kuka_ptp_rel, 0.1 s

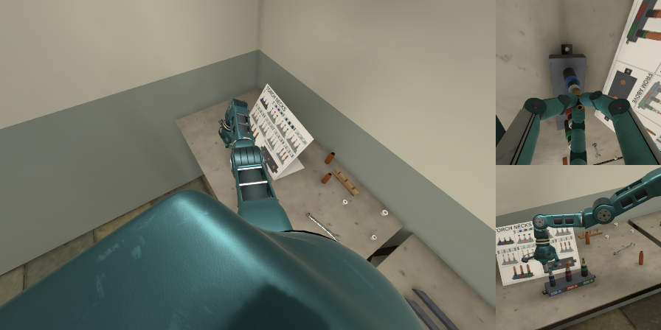R joints -58 55 36 25 -89 95, 374 479 133, 20 -17 -96, 77 -59 26, 5, tips 0 -11 152, 9 5 152, -9 5 152. Torso joints 787. Base. Camera 74 55 817, 34 40 -85, 76 -65 0

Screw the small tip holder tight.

PTP_REL {A1 -0.13, A2 -0.63, A3 1.39, A4 -2.67, A5 4.16, A6 12.10}
GRIP(0.0)
